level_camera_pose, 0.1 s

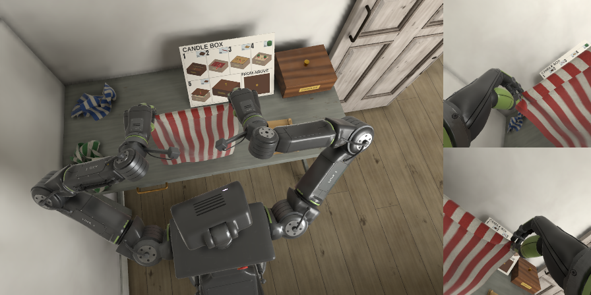R 27 765 447, -14 85 50, -24 -52 82, 0, tips 17 42 124, 23 57 126, 6 55 126, -10 43 56, -22 42 51. L -227 765 401, -4 86 51, 5 52 -86, 0, tips 18 -47 122, 24 -58 126, 5 -51 123, -10 -43 56, -22 -41 51. Base. Camera 2052, -2 93 36, 100 2 0
R507691362486585550476448582000t500500500i500500500m500500500r500500500l500500500 L443691350496586551505552414000t500500500i500500500m500500500r500500500l500500500 B500500500

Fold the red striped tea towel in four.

R506696367486585550476448582000t501518493i497487495m499489495r499500501 L442696355t499488494i497513495m500505496
